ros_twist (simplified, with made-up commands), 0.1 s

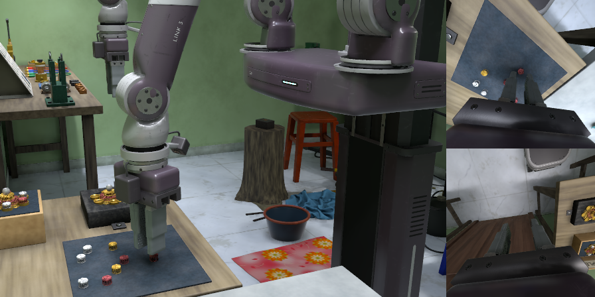R 400 -310 993, 1 0 -100, 0 100 0, 45. L 460 189 838, -1 0 -100, -44 90 0, 20. Base. Camera 632 869 1180, -38 -88 -27, -92 40 0

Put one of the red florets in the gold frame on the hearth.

right_twist: {linear: {x: 0.000, y: 0.000, z: 0.000}, angular: {x: 0.00, y: 0.00, z: 0.00}}
right_gripper: {position: 0.045}
left_twist: {linear: {x: -0.003, y: -0.004, z: -0.054}, angular: {x: 0.00, y: 0.00, z: 0.00}}
left_gripper: {position: 0.020}
cmd_vel: {linear: {x: 0.000, y: 0.000}, angular: {z: 0.00}}
